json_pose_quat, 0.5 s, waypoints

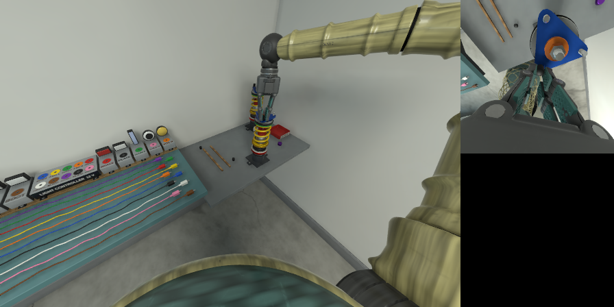R 682 -266 1030, -19 5 -98, -27 -96 0, 14. Base. Camera 133 -17 1342, 73 -14 -67, -19 -98 0
{"arm": {"position": [0.682, -0.266, 1.030], "rotation": [0.013, -0.986, 0.134, 0.097], "gripper": 0.014}, "base": [0.000, 0.000, 0.000]}

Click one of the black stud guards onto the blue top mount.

{"arm": {"position": [0.682, -0.266, 1.034], "rotation": [0.012, -0.986, 0.133, 0.099], "gripper": 0.025}}
